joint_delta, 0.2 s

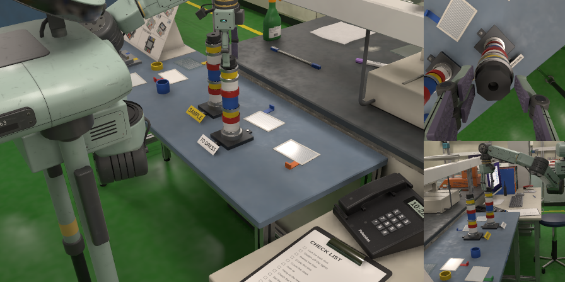R joints -75 117 72 88 63 107 -155, 668 206 280, 0 1 -100, -72 -69 -1, 52. Torso joints 613. Base. Camera -77 -907 843, 44 72 -53, 84 -55 -6

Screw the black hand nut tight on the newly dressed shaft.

R501498499500501501483500 B500500500
